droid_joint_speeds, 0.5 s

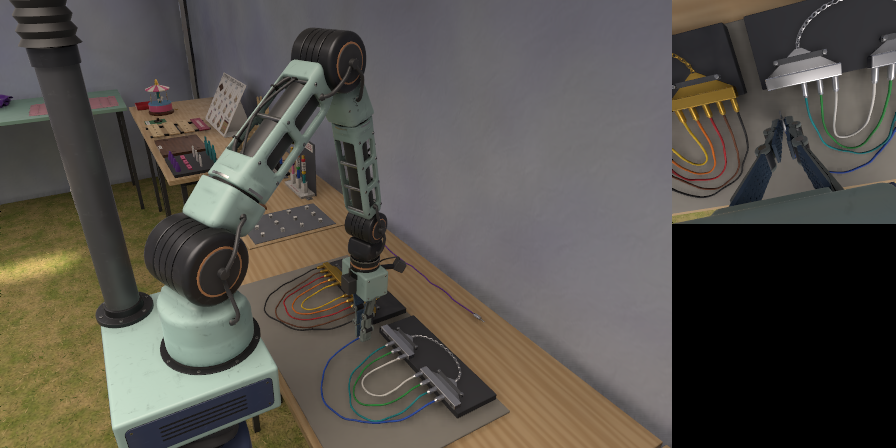R joints -22 46 0 122 0 13 19, 388 147 53, -1 0 -100, 6 -100 0, 8. Torso joints 446. Base. Camera -49 -586 791, 40 79 -47, 89 -46 -1

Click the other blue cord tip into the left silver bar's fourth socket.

[0.02, 0.00, -0.01, 0.00, 0.03, 0.01, 0.03, 1.00, 0.000, 0.000, 0.000, 0.000]
